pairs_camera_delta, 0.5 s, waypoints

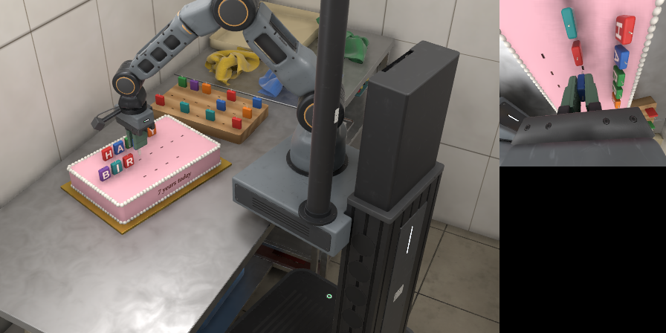R -294 -67 1650, 0 79 61, -73 -42 54, 11. Base. Camera 1082, 0 -79 -61

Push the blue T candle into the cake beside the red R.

position x=+0 y=+20 z=+15 rotation rx=+0.0 ry=-0.1 rz=+0.0 grip=-11 | base forward=+0 left=+0 turn_left=+0.1
